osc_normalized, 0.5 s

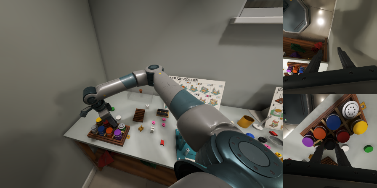R 555 -134 85, -2 -25 -97, 100 -9 0, 40. L 435 408 269, 23 -13 -96, 50 87 0, 58. Base. Head -36 36. Camera 126 -49 610, 65 -48 -59, -59 -81 0

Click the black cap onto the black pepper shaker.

[-0.002, 0.000, -0.005, 0.000, 0.000, 0.000, 0.53, -0.001, 0.002, 0.000, 0.000, 0.000, 0.000, 0.10, 0.000, 0.000, 0.000, 0.000, 0.000]
